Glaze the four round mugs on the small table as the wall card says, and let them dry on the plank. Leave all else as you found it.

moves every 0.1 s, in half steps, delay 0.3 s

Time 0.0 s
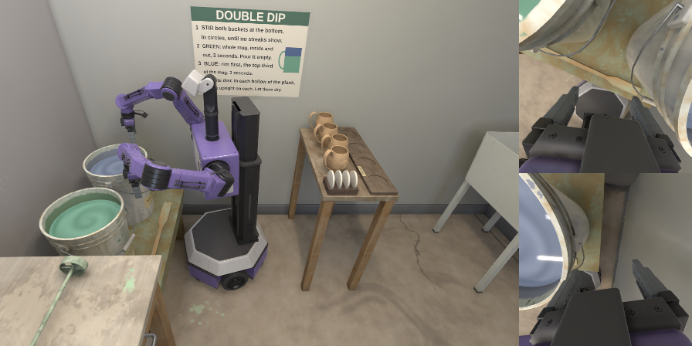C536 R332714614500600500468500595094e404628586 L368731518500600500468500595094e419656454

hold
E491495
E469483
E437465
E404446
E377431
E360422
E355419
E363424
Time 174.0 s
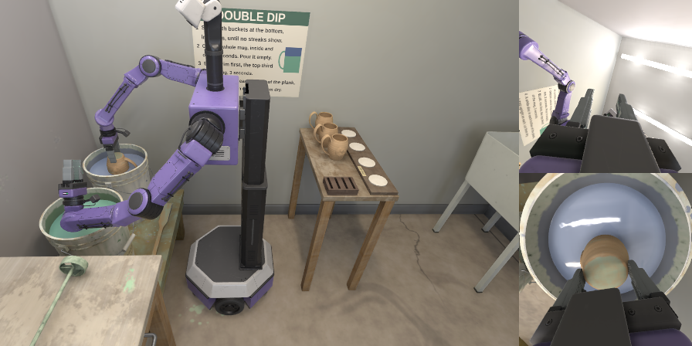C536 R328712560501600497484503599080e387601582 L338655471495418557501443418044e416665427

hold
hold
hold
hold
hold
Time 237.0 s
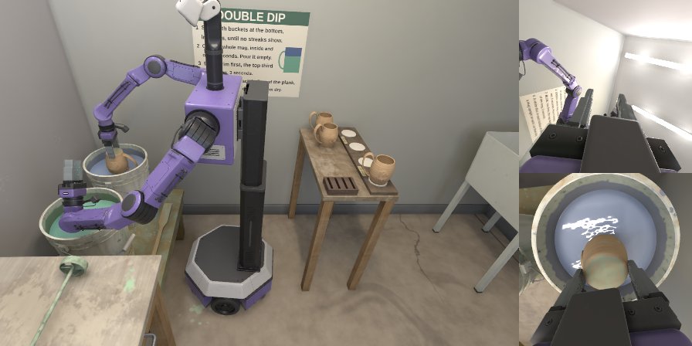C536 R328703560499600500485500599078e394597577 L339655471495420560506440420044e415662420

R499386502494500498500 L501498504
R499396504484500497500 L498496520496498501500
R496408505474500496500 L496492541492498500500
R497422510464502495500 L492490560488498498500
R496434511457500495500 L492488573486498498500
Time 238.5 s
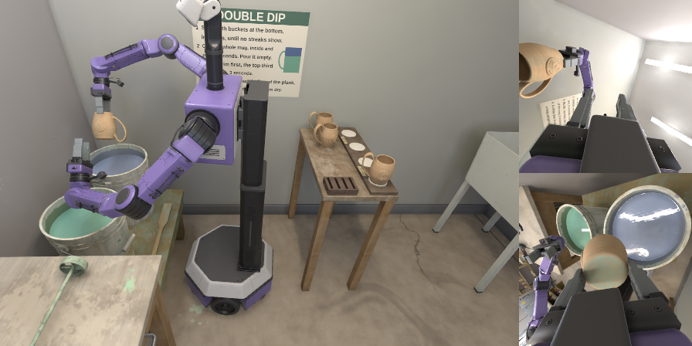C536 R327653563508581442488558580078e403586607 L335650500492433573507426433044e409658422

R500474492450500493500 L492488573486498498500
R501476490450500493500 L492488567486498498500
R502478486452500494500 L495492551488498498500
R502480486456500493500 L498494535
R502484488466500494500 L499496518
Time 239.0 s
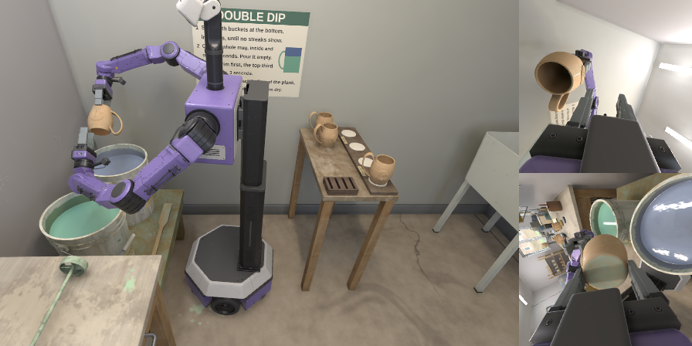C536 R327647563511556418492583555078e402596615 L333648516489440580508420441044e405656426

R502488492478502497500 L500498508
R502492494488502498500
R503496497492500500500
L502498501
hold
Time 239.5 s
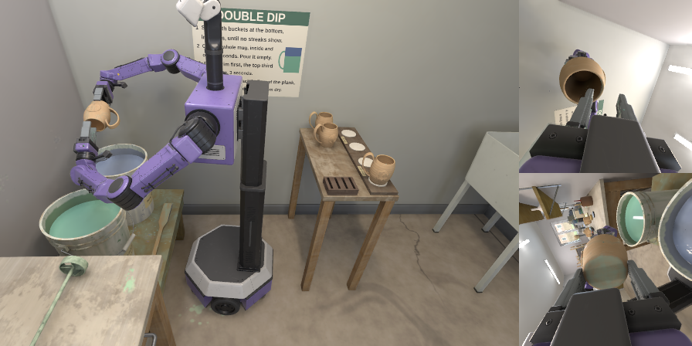C536 R327644560512529405496596529078e401605618 L332647524488445582508417445044e402655428

hold
hold
hold
hold
hold
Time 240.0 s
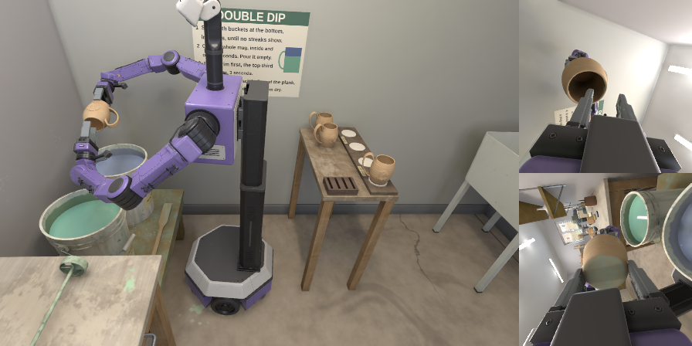C536 R327644560513527405496596527078e401606618 L332647524488445583508417445044e402655429

R501496498496500499500
hold
hold
R502498499
hold
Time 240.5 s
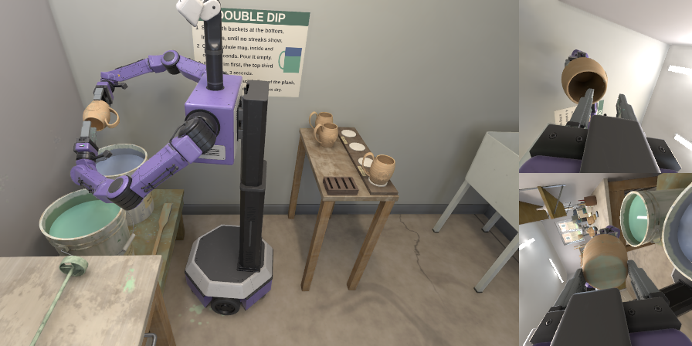C536 R327644560513527405496596527078e401606618 L332647524488445583508417445044e402655429

hold
hold
L497482524498500499500
L493464550498502501500
L493454563498502501500
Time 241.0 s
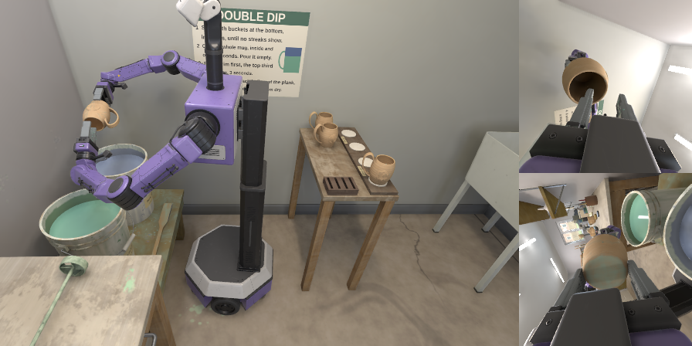C536 R327643560513526404496596526078e401606618 L332647524488445583508417445044e402655428

L494460561
L493466550
L496472541
L498480527
hold
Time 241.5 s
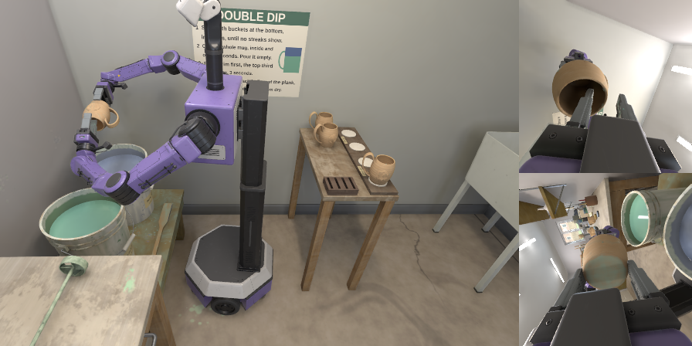C536 R327644560513526404496596526078e401606618 L331641533489446583508416446044e399653433

hold
L500498500500500500460
L501498498500500500460
L501500498500500500461
hold
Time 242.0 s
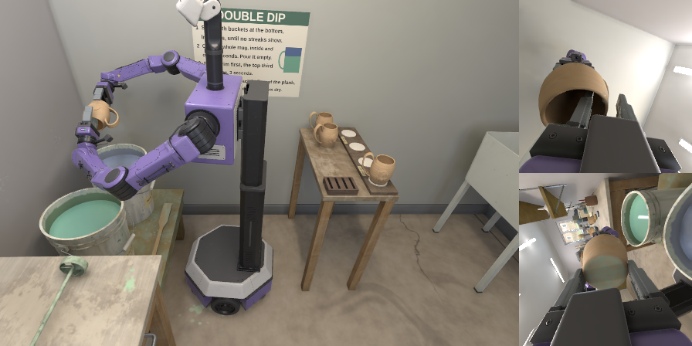C536 R327643560513526404496596526078e401606618 L330637538489446583508416446044e397652436

hold
hold
hold
R502498501502502499516
L500500500
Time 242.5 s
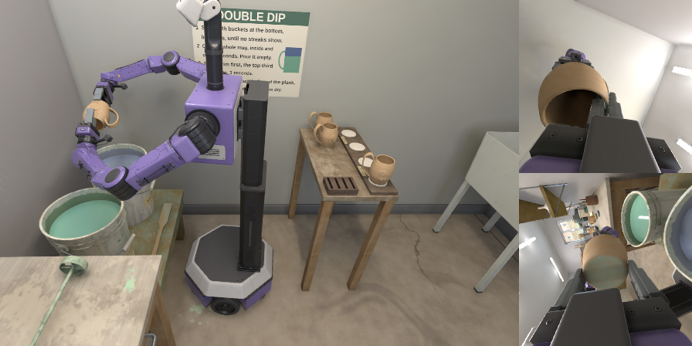C536 R327644559513526404495597525078e401606618 L330637538489445583507416446010e397652437

hold
R502500501501500498500
hold
hold
R501498498
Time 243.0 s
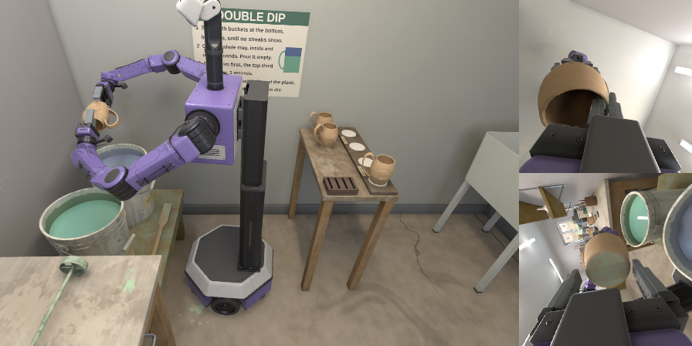C536 R327643560512527405495596527094e401606618 L330638538489447584508415447010e397652436

hold
hold
hold
R497492530498500499500
R492486560 L499496496500500500500
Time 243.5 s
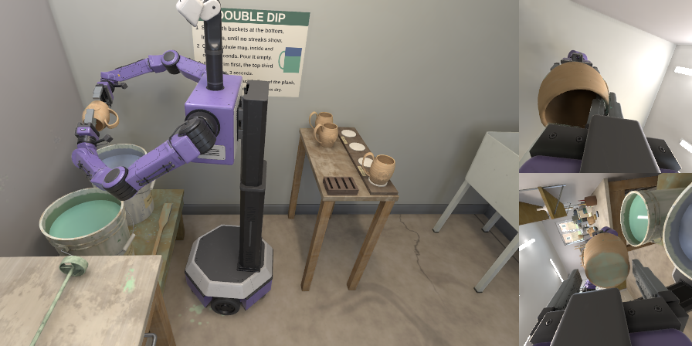C536 R327643560513527405496596527094e401606618 L330637538489446584508416447010e397652436

R491480577 L493498475486498498500
R493480563 L483502453472498496500e507462442
R500478513504502501500 L475502430460496494500
R511480457510502501500 L472504420458496493500
R518480422516504503500 L471502416456496493500
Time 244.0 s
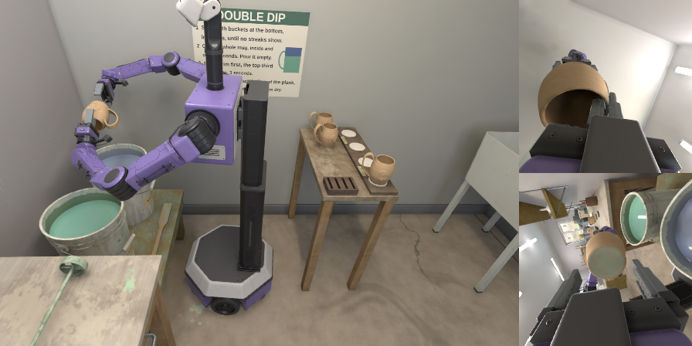C536 R326642567513526404497597526094e401608618 L329637537489448585508414449010e397651435

R521482410518504501500 L473504418456496493500
R521482410518504501500 L473504418454496492500
R519484412516504501500 L472504420456494493500
R518484414516504503500 L471504418456494493500
R517484417514504502500 L471504416456494493500
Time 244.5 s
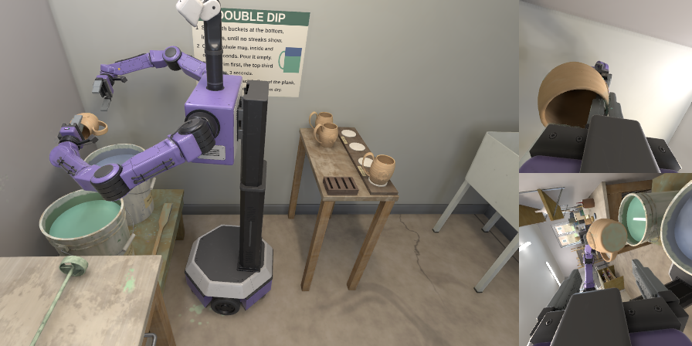C536 R328637559511534407496594534094e404598619 L323639520484482597503402482010e399632417

R515486436512502502500 L472504414454496492500
R512490455508502500500 L474504413454496492500
L480502414454494492500
R502498492 L489500413455492490500
L505494414455492488500
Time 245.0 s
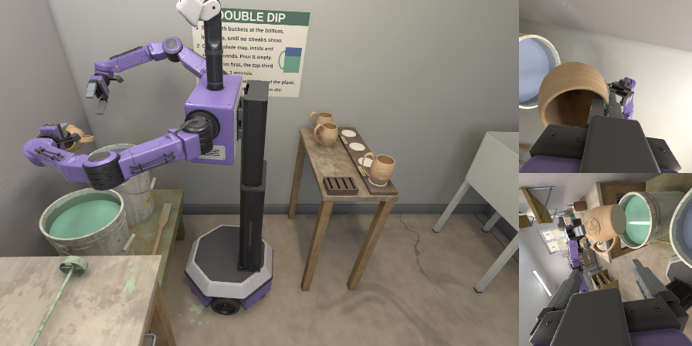C536 R331634543508543410496590543094e405589615 L318641504481513597498401513010e402619412

L521490412458490487500e535450473
L536486411459488485500
L545486409459488485500
L548484410457488485500
L548484410457488485500
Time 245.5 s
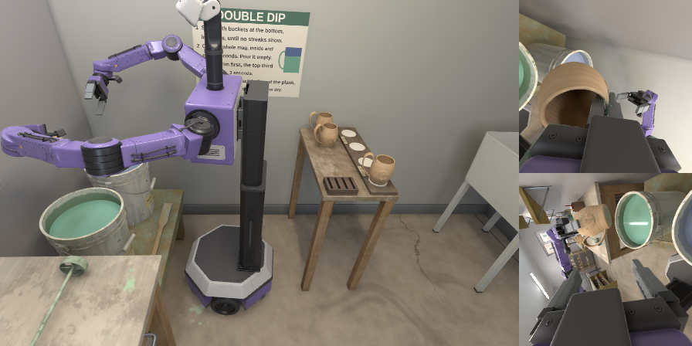C536 R332634540508545411497589545094e405588614 L316641485479546586489411545010e406606408

L550484411457488483500
L551484409457488483500
L551482407459488483500
L551482407459488485500
L548482410459488485500e533482489
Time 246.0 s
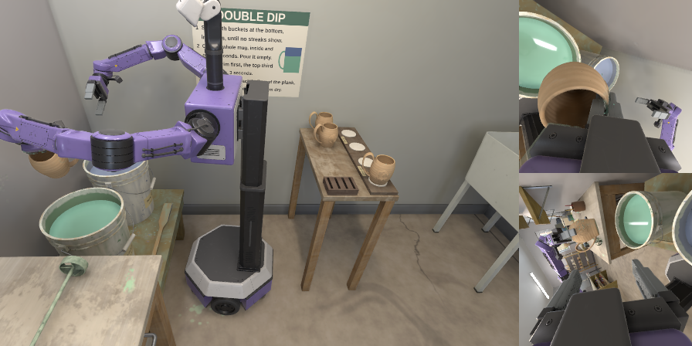C536 R332634540508545411497589545094e405588614 L326638465478573565474432568010e417596402

L546482418461490484500
L536486436469492486500
L526488456478494491500
L515494477
hold
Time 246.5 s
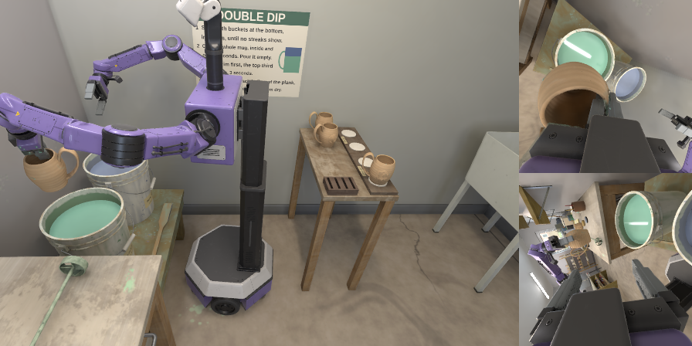C536 R332634540508545411497589545094e405588614 L337634444483592536459460582010e426591399

hold
hold
hold
hold
hold
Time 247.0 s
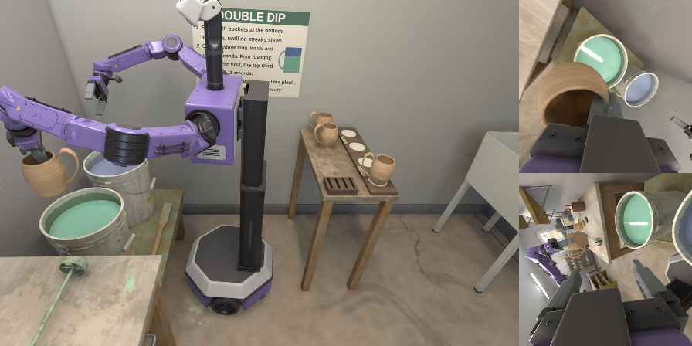C536 R332634540508545411497589545094e405588614 L339633440485594529457467584010e427590399

L501498502
L501498502499500498500
hold
hold
hold
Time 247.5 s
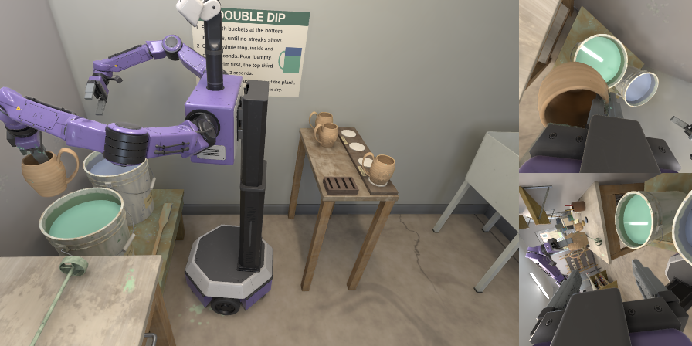C536 R332634540508545411497589545094e405588614 L339633440485594529457467584010e427590399

B500500501
B500500504
B500500508
B500500513
B500500518
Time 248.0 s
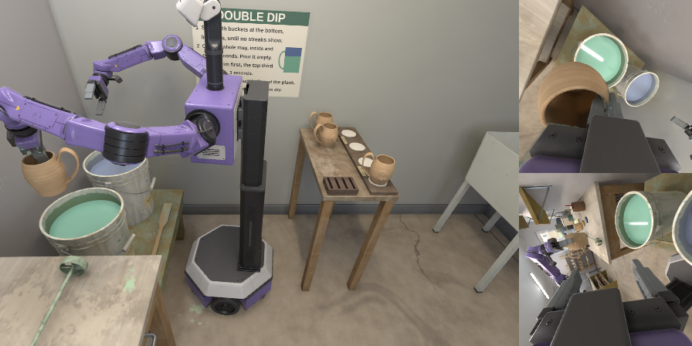C536 R332634540508545411497589545094e405588614 L339634440486595529456468584010e427590400

B500500522
R501500498 L503498499 B500500526
B500500530
B500500534
R503498499 L503496499 B500500537
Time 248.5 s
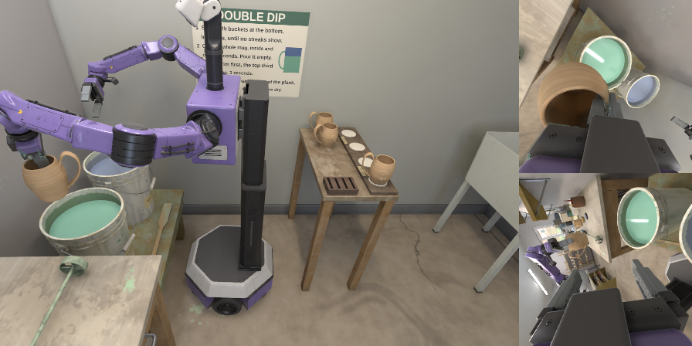C536 R331634532512545412494589545094e400588610 L343634433484595528452468582010e433590397

R503498499 B500500541
L503496499 B500500546
B500500550
B500500553
L503498499 B500500556
